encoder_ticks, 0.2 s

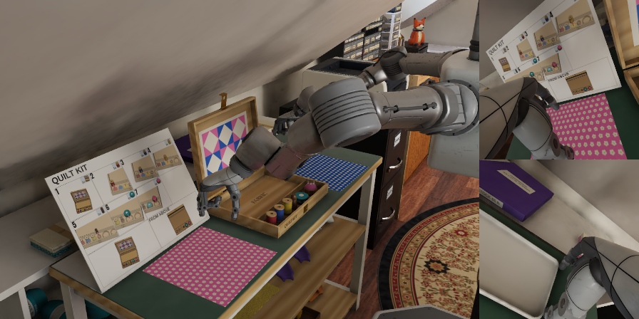R joints 69 53 -95 84 42 -41 80, 788 -273 19, 0 0 -100, 100 -7 0, 47, tips 11 7 134, 16 94 136, 7 47 80, -11 44 71. L joints 69 100 -102 127 31 -50 100, 545 503 119, 0 0 -100, -90 -43 0, 46, tips 12 -8 134, 16 -94 136, 7 -47 80, -11 -44 71. Torso joints 676. Base. Camera -113 1351 738, 52 -75 -40, -82 -57 0
2835,2646,970,2999,2529,1578,2957,47,11,7,134,16,94,136,7,47,80,-11,44,71,2831,3182,884,3494,2399,1483,3191,46,12,-8,134,16,-94,136,7,-47,80,-11,-44,71,676,0,0,2048

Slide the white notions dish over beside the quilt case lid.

2841,2605,980,3007,2511,1533,2989,36,11,16,134,17,85,136,7,47,77,-11,44,68,2830,3181,884,3494,2397,1484,3192,48,12,-7,134,17,-95,136,7,-47,80,-11,-44,72,677,0,0,2048
